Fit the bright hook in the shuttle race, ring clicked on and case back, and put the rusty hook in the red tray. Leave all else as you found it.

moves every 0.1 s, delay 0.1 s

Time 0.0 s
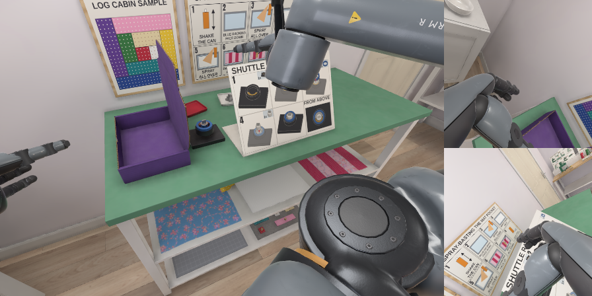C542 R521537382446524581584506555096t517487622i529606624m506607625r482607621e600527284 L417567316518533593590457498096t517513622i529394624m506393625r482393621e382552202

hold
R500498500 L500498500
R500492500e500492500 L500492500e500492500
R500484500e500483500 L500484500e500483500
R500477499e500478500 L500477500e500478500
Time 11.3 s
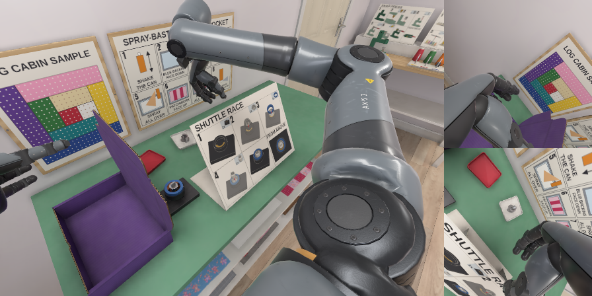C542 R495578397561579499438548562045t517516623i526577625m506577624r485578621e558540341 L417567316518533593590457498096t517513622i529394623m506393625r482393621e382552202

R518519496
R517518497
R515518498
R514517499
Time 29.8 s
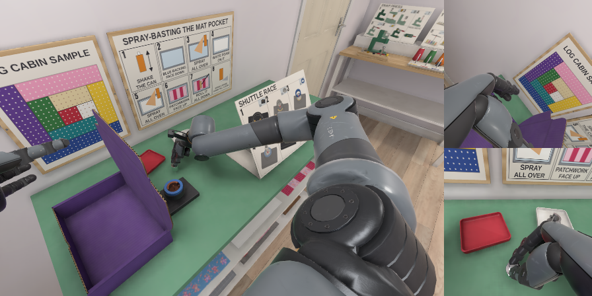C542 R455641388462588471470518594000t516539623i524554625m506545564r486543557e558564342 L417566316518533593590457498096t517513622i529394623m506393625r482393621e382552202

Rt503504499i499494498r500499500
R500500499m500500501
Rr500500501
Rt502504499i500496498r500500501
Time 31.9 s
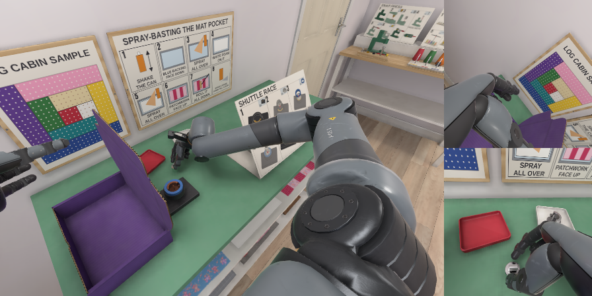C542 R455642388462588472471518594012t517527624i525566624m506544574r487540566e558565342 L417566316518533593590457498096t517513622i529394623m506393625r482393621e382552202

R500478500
R500479500
R500484499
R500491500
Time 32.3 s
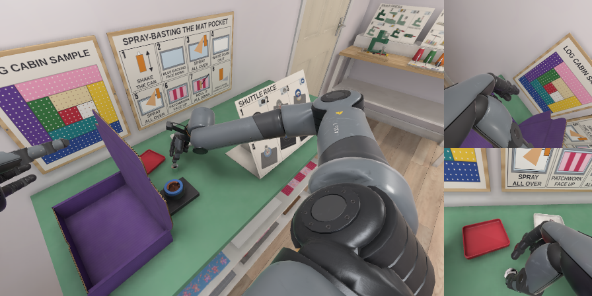C542 R455634389462588472471518594012t517527624i525566624m506544574r487540566e560560342 L417566316518533593590457498096t517513622i529394623m506393625r482393621e382552202

hold
hold
hold
Rt500499500i500502501m500500501
Rt500491502i501512503m500501512
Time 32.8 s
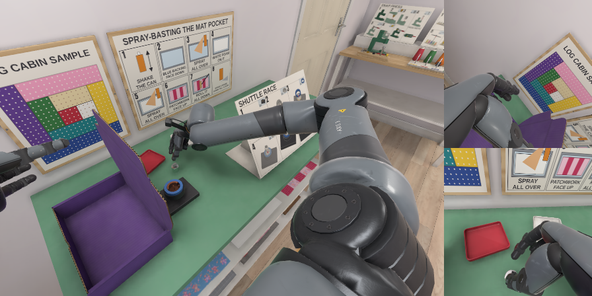C542 R455631389462588472471518594012t517527624i525566624m506544574r487540566e560559342 L417566316518533593590457498096t517513622i529394623m506393625r482393621e382552202

Rt500477502i502526502m500515535
Rt500467499i503530499m500538545
Rt500471496i503526496m500557534
Rt500482496m500542515
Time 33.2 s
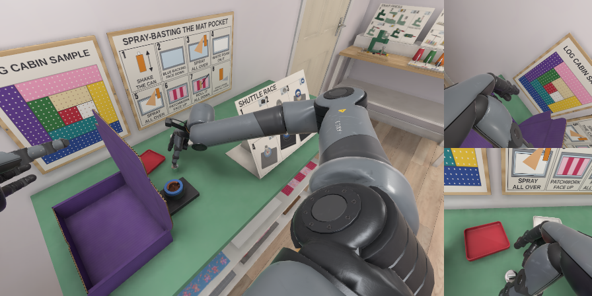C542 R455631389462588472471518594066t517499625i528596626m506568618r487540566e560559342 L417566316518533593590457498096t517513622i529394623m506393625r482393621e382552202

Rm500528502
hold
Rm500506499
hold
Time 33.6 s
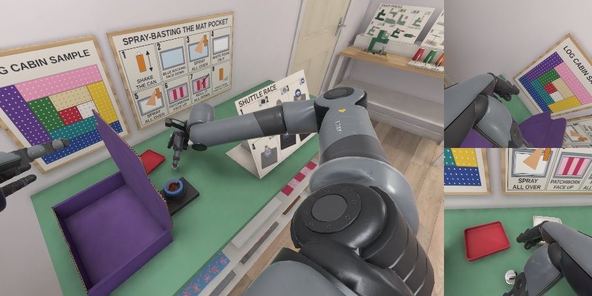C542 R455631389462588472471518594096t517487622i529606624m506607625r487540566e560559342 L417566316518533593590457498096t517513622i529394623m506393625r482393621e382552202

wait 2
R500496495502495498500t500509502i500498501m500497500
R500492491504490496500t500515502i499492501m500492500
R500490486505487494500t500517501i499488501m500488500
R501490483506485494500i499490500m500488500
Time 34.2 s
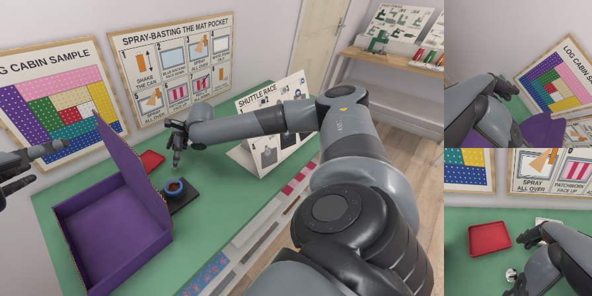C542 R455630387467590472465516592091t517495623i529602625m506603625r487540566e560558342 L417566316518533593590457498096t517513622i529394623m506393625r482393621e382552201

R501491480507484494500t500504500i499494499m500488500
R502492478507484495500t500502500i499494499m500495500
R502493477507484495500t500501500i500497500m500496500
R502495476507484495500i500497500e503490498
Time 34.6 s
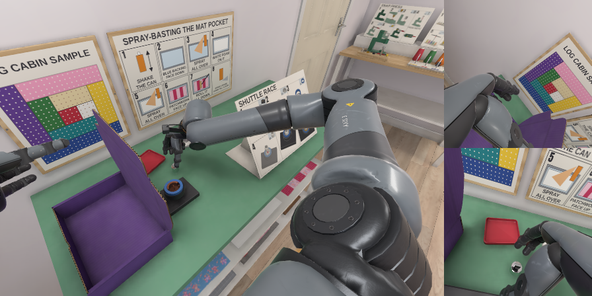C542 R456626378481595475446511583067t517506624i527590625m506589625r487540566e562554341 L417566316518533593590457498096t517513622i529394623m506393625r482393621e382552202

R502497476507485496500t500504500i500501500
R502499476508485497500t499500500i500499500
R502501476508485497500t500499500
R502502476508484497500
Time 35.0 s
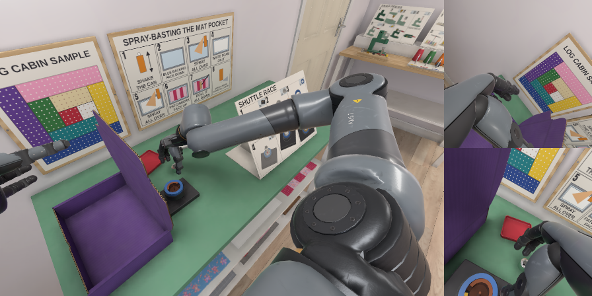C542 R457625369491598484429505570063t517508623i527588625m506588625r487540566e565552340 L417567316518533593590457498096t517513622i529394623m506393625r482393621e382552202

R503504478508484498500
R503505480508485498500
R502506484507486499500
R501506487506488500500
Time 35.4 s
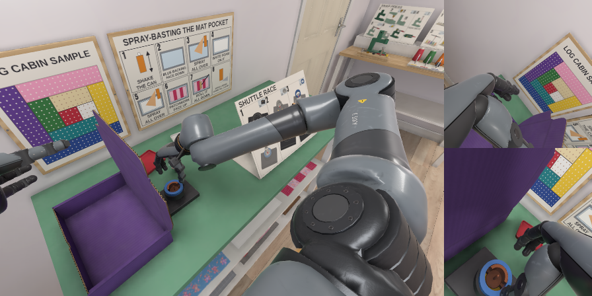C542 R459627359498600495414500552064t517507623i527587625m506588625r487540566e567551339 L417567316518533593590457497096t517513622i529394623m506393625r482393621e382552202

R501504493504493500500
hold
R500500500
hold
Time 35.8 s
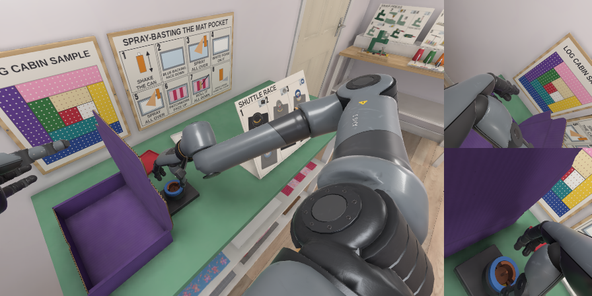C542 R459628356498600502409498541064t517506623i527587625m506588625r487540566e568552338 L417567316518533593590457498096t517513622i529394623m506393625r482393621e382552202

R500501500
R500507499499500500500
R499514498
R499515499
R500511500
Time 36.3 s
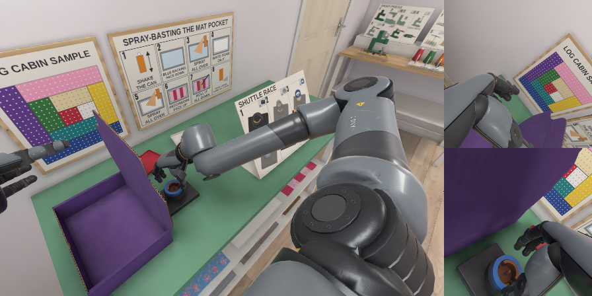C542 R459631356498600500409498542064t517506623i527587625m506588625r487540566e567553339 L417567316518533593590457498096t517513622i529394623m506393625r482393621e382552202

R501508500
R500506499
R500503500
R500501500
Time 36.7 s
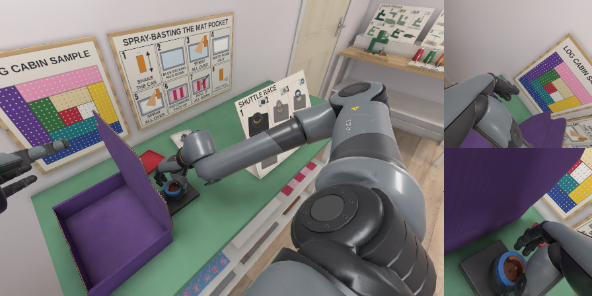C542 R459635356498600500409498542065t517506623i527587625m506588625r487540566e567556339 L417567316518533593590457498096t517513622i529394623m506393625r482393621e382552202

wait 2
Ri500499500m500497500
Ri500496500m500495500
Rm500495500
Ri500497500m500495500
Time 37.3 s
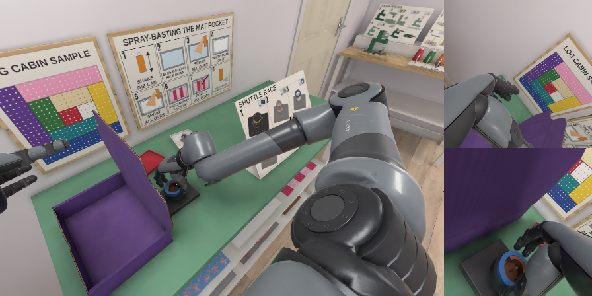C542 R459636356498600500409498542064t517506623i527587625m506586625r487540566e567556339 L417567316518533593590457498096t517513622i529394623m506393625r482393621e382552202

Ri500496500m500495500
Ri500496500m500495500
Ri500496500m500499500
Ri500495500
Rt500501500i500495500m500501500
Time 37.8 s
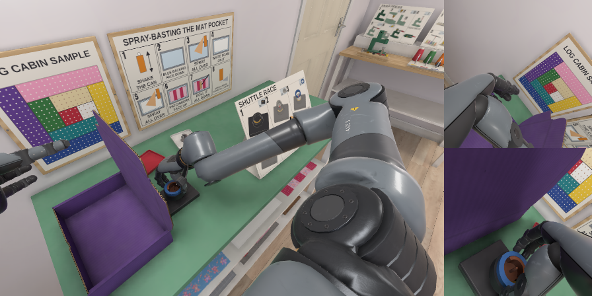C542 R459636356498600501409498542057t517506623i526579625m506580625r487540566e567556339 L417567316518533593590457498096t517513622i529394623m506393625r482393621e382552202

Rt500502500i500499499m500498499
Rt501519499i499492499m500491498r500500499
Rt502536494i499483497m500483495r500500497
Rt504547488i498477495m500478493
Rr500500497
Rt504546487i498475494m500475492r500500497
Rr500500497
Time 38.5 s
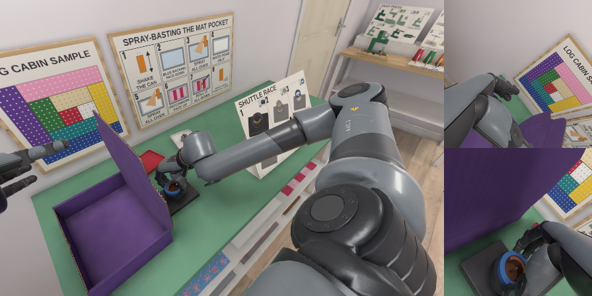C542 R459635356498600501409498542052t516510624i526578625m506579624r487540563e567556339 L417567316518533593590457498096t517513622i529394623m506393625r482393621e382552202

Rr500500497
R500501500500499500500
R500500500500494500500r500501497
R500498500500490500500
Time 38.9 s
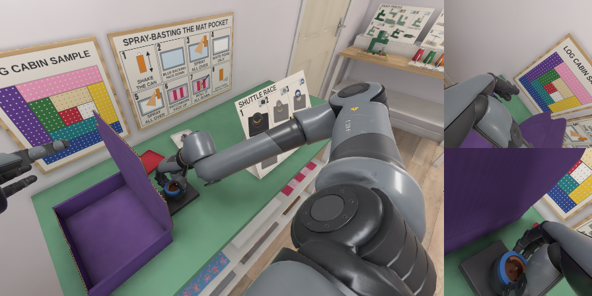C542 R459635356498600501409498542051t516510624i526578625m506579625r487540560e567556339 L417567316518533593590457498096t517513622i529394623m506393625r482393621e382552202

R500497501499498500500
R500497500500508500500t505546487r500501499
R500496500500513500500
R501495501500512500500
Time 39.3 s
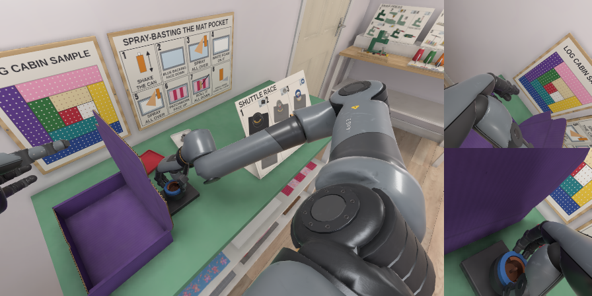C542 R459635355499600500408499540051t515510624i526578625m506579625r487541557e567555339 L417567316518533593590457498096t517513622i529394623m506393625r482393621e382552201

R501495501501502501500
R500496500500493500500
R500495500500493500500
R500492500500497500500
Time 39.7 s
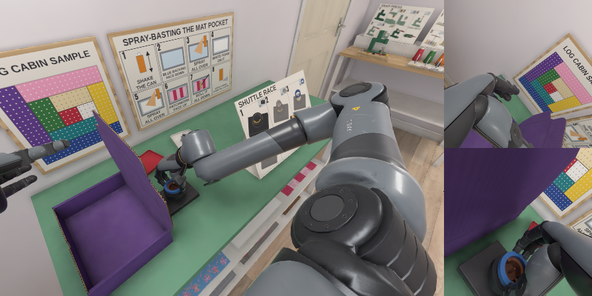C542 R459633356499600500410499544051t515510624i526577625m506578625r487542557e567555339 L417567316518533593590457498096t517513622i529394623m506393625r482393621e382552202

R500490499
R500488500t507546487r500501500
R500490500
R500493500
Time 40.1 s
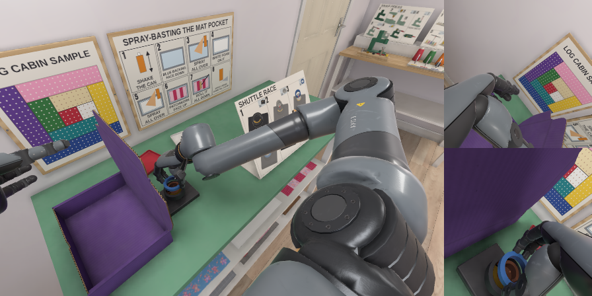C542 R459629356499600500409499542051t516510624i526577625m506578625r486542557e568552339 L417567316518533593590457498096t517513622i529394623m506393625r482393621e382552202

hold
R500499500
hold
hold
R504497505500502500500
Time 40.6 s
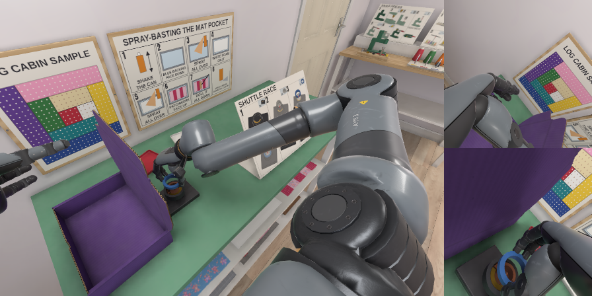C542 R459628356499600500409499542051t517510624i526577625m506578625r486543557e568551338 L417567316518533593590457498096t517513622i529394623m506393625r482393621e382552202

R509495511500505500500
R517496521500508500500
R524499530500510500500
R527505536500511500500
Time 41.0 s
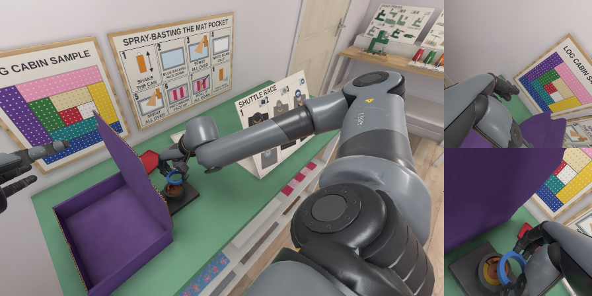C542 R463626361499600500412499548051t517510624i526577625m506578625r486543557e570549337 L417567316518533593590457498096t517513622i529394623m506393625r482393621e382552202

R528512536500511499500e507494495
R527519534501511499500e503499498
R524524532501510500500
R520531525500509500500
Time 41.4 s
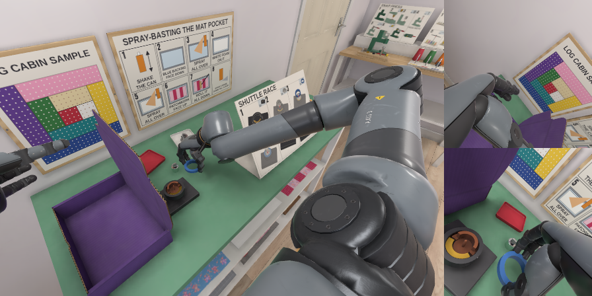C542 R473629374499600500420499560051t517510624i526577625m506578625r486543557e573547335 L417566316518533593590457498096t517513622i529394623m506393625r482393621e382552202

R516533519500508500500
R509528511501505500500
R503521504
R500514500
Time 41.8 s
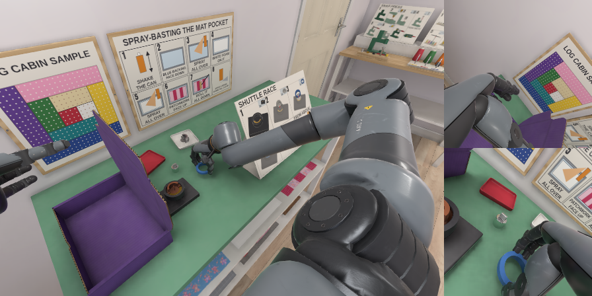C542 R481644385499600501428499570051t517510624i526577625m506578625r486543557e572554336 L417567316518533593590457498096t517513622i529394623m506393625r482393621e382552201

R500508499
R500503500
hold
hold
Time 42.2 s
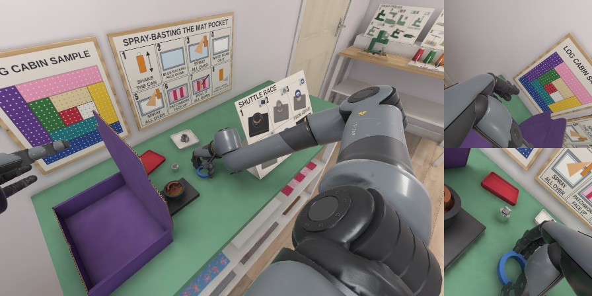C542 R481648385499600501429499570051t517510624i526577625m506577625r486543557e572556336 L417567316518533593590457498096t517513622i529394623m506393625r482393621e382552202

hold
Rt502525497i499487498m500488497
Rt500501500i500499500m500499500
Rt500499500i500501500m500501500
Rt500499500i500502500m500502500
Rt500499500i500502500m500502500
Rt500499500i500502500m500502500
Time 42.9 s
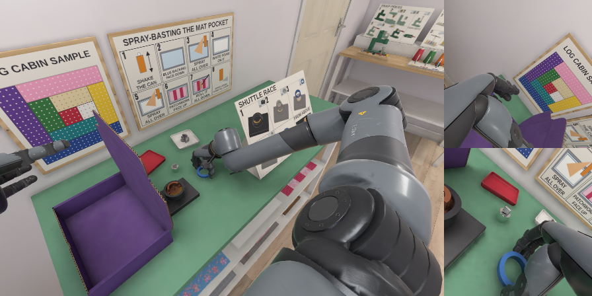C542 R481648385499600501429498570056t517507624i526579625m506579625r486543557e572556336 L417567316518533593590457498096t517513622i529394623m506393625r482393621e382552202

Rt501495500i501508500m500508500r500499504
Rt500498500i501507500m500507500r500499505
Rt500500499r500499505
Rt500502500i500501500m500501500r500499505
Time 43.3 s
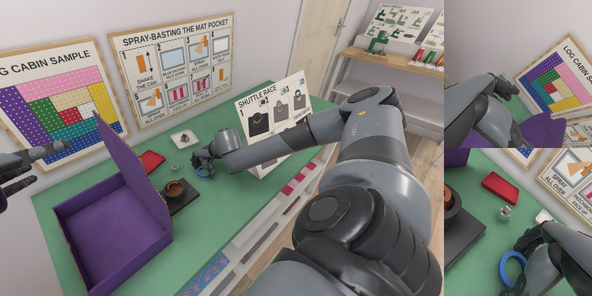C542 R481648385499600501429499570066t517503624i527586625m506586625r487542560e572557336 L417567316518533593590457498096t517513622i529394623m506393625r482393621e382552202

R500497500t500502500r500499504
R500492500r500499503
R500485500r500499502
R500479500
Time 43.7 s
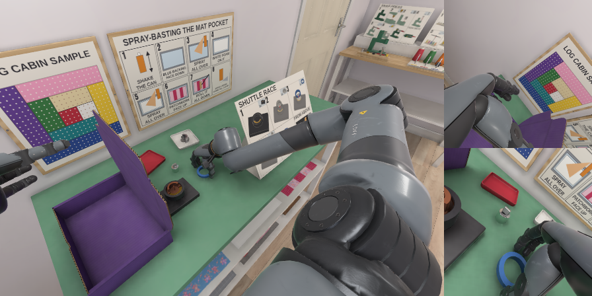C542 R481647385499600501429499570065t517506624i527587625m506587625r487541565e572556336 L417567316518533593590457498096t517513622i529394623m506393625r482393621e382552201

R500478500
R500482500
R500488500
R500494500
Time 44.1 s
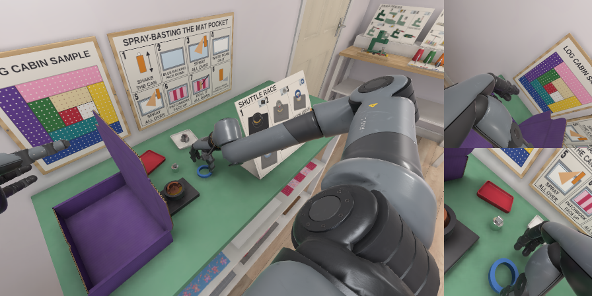C542 R481638385499600502429498570065t517506624i527587625m506587625r487540566e573550335 L417567316518533593590457498096t517513622i529394623m506393625r482393621e382552202

hold
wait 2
Ri500501500m500499500
Rt500496501i501505501m500488496
Rt500489500i501512500m500467480
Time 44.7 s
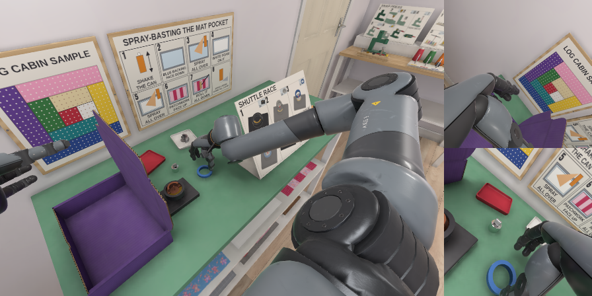C542 R481637385499600501429499570065t517506624i527587625m506587625r487540566e574550335 L417567316518533593590457498096t517513622i529394623m506393625r482393621e382552202

Rt500484499i501515499m500461463
Rt500486498i501512498m500473461
hold
Rm500497490
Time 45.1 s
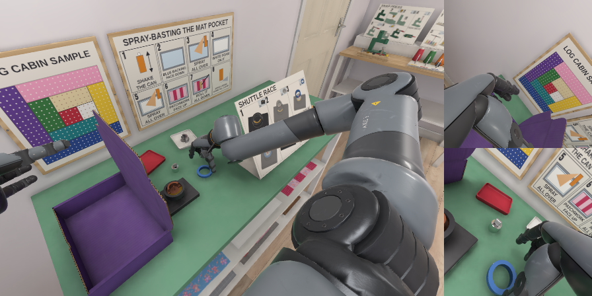C542 R481637385499600501429499570068t517490623i529604624m506546589r487540566e574550335 L417567316518533593590457498096t517513622i529394623m506393625r482393621e382552202

Rm500499494
Rm500500495
hold
hold
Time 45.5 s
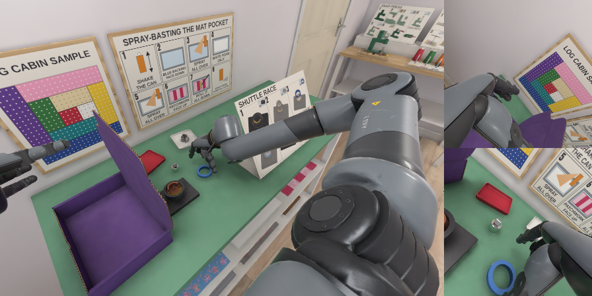C542 R481637385499600501429499570070t517487622i529604624m506543576r487540566e574550335 L417567316518533593590457498096t517513622i529394623m506393625r482393621e382552202

hold
R498497497500494500500t500509502i500496501
R495493494500488500500t500515502i499491501
R492490492500485500500t500516497i499490500
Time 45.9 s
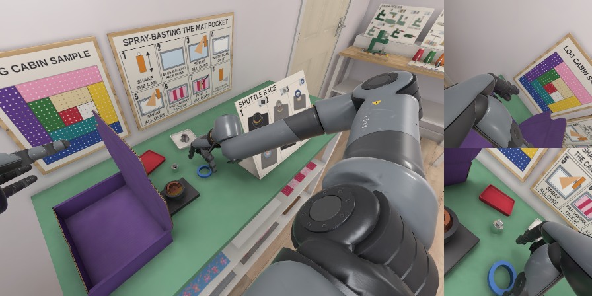C542 R481637385499600501426499567067t517489622i529602625m506544575r487540566e574549335 L417567316518533593590457498096t517513622i529394623m506393625r482393621e382552201

R491491491500483500500t500512494i499491499
R491492490499482500500t500510487i499491493
R490492489499482500500t500507491i499489487
R489493488500482500500t500504493i499490485
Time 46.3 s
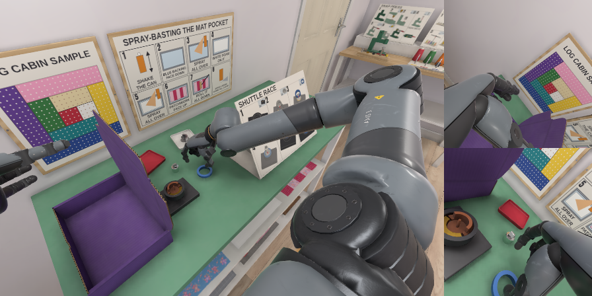C542 R477633380499600501410499544038t517510614i527585621m506544575r487540566e573546335 L417567316518533593590457498096t517513622i529394623m506393625r482393621e382552202

R488495487500482499500t500503495i500497493
R488495486500482499500t500503499i500499501
R488495486500482500500t500511497i499492499m500500498r500500498
R488497486499482500500t500503500i500496498m500500499r500501500
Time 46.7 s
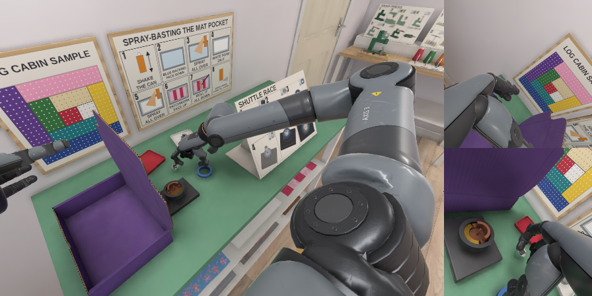C542 R472630375500600501403499522031t517514609i527579612m506544575r487540566e570545336 L417567316518533593590457498096t517513622i529394623m506393625r482393621e382552202

R487497487499482500500t501507499i500492496m500500498r500501498
R487498486500482500500t500497500i500502499m500500502r500500501e487501507
R487499486500482500500t500495499i501505499m500500502e487503507
R488500487500483500500i501506500
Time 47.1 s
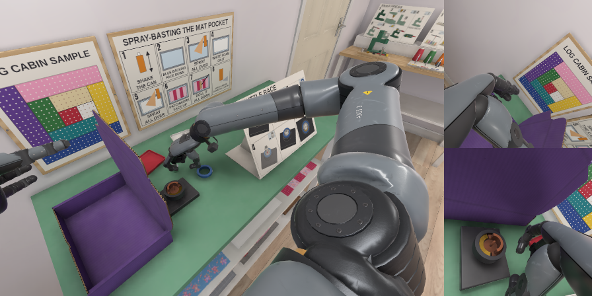C542 R467629369499600500400499495020t518521608i526572609m506544573r487541565e566546339 L417567316518533593590457498096t517513622i529394623m506393625r482393621e382552202

R489501487500483500500
R489502487500482500500
R489503488499482500500
R490503489499482500500
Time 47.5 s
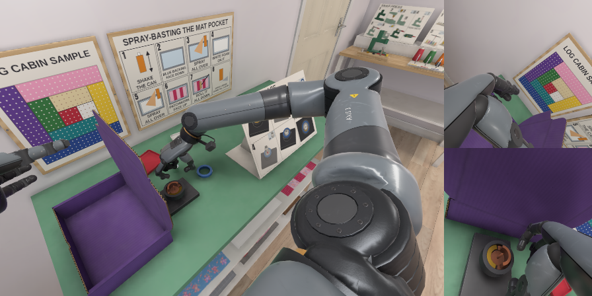C542 R461630363499600500406499466029t517515608i527578609m506544575r487540566e561549342 L417567316518533593590457498096t517513622i529394623m506393625r482393621e382552202

R491504490500482499500
R492504492500484499500
R494504494500487500500
R497502496500492500500
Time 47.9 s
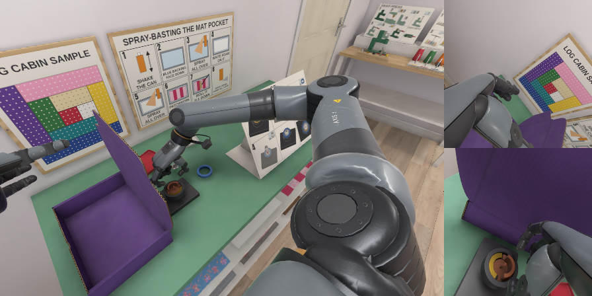C542 R458631359500600499417500444029t517515608i527578609m506544575r487540566e554554344 L417567316518533593590457498096t517513622i529394623m506393625r482393621e382552202

hold
hold
hold
hold
R500508499500499500500
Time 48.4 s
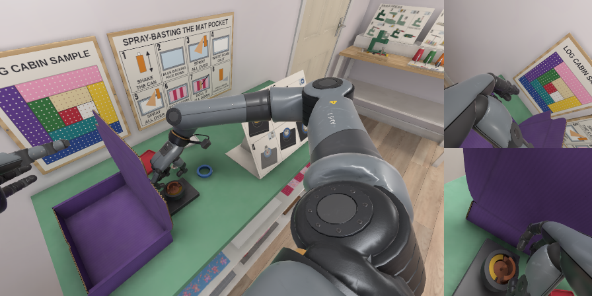C542 R457632358500600499420500440029t517515608i527578609m506544575r487540566e552555345 L417567316518533593590457498096t517513622i529394623m506393625r482393621e382552202

R501515498500497501500
R501515499
R500511500e496502501
R500509500
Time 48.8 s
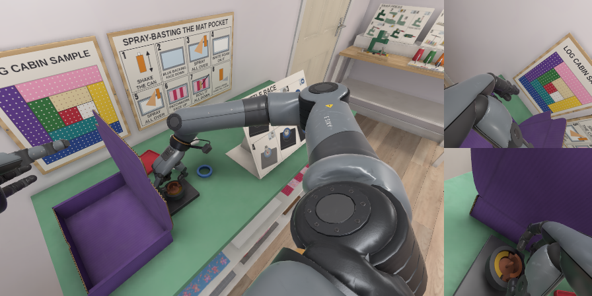C542 R458637357499600499422499438029t517515608i527578609m506544575r487540566e552558345 L417567316518533593590457498096t517513622i529394623m506393625r482393621e382552201

R500506500
hold
R500502499
Rt500503500i500497500
Rt500505500i500495500
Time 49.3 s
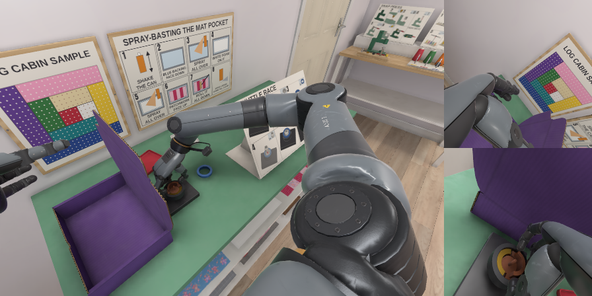C542 R457639358499600500422499438029t517515608i527578609m506544575r487540566e551558345 L417567316518533593590457498096t517513622i529394623m506393625r482393621e382552202

hold
Rt500504500i500495500
Ri500495500
Rt500499500i500499500
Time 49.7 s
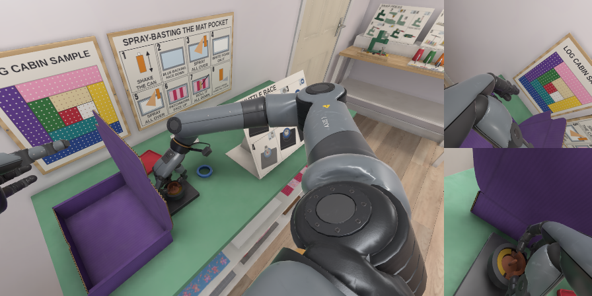C542 R457639358499600500422499438023t517519607i526573609m506544575r487540566e551558345 L417567316518533593590457498096t517513622i529394623m506393625r482393621e382552202

Rt501504499i500495498m500500498r500500498
Rt501509498i500492496m500500497r500500497
Rt501511498i499490496m500500497r500500497
Rt501512498i499489497m500500497r500500497
Rm500500497r500500497
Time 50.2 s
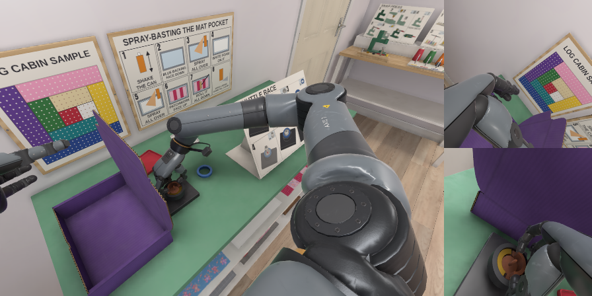C542 R457639357499600500422499438021t517520607i526571608m506544572r487540564e551558345 L417567316518533593590457498096t517513622i529394623m506393625r482393621e382552202

Rm500500497r500500497
Ri499489496m500500497r500500497
R500500500
R500495500m500500497r500501498
